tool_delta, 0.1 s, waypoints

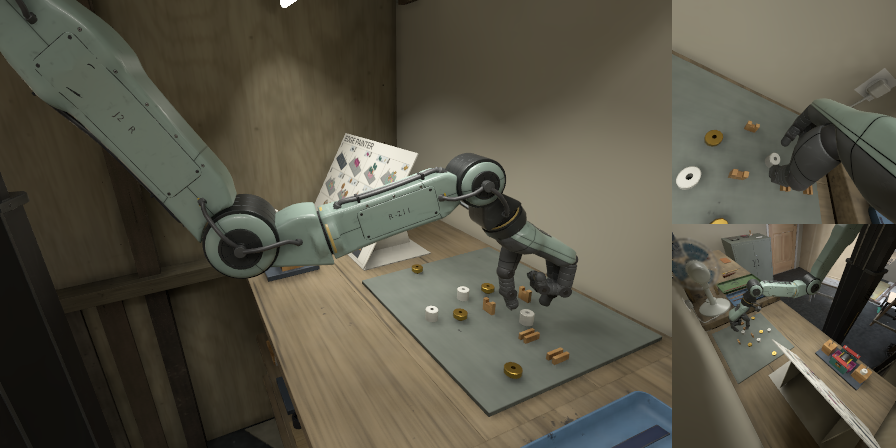R 313 387 574, 0 100 0, 100 0 8, 23, tips 20 27 148, 20 85 150, 8 52 90, -13 48 80. Base. Camera 1277, -2 37 93, 100 7 0

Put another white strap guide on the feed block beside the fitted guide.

R500500518500500500492t500505500i501492500m500500500r500500500 B500500500
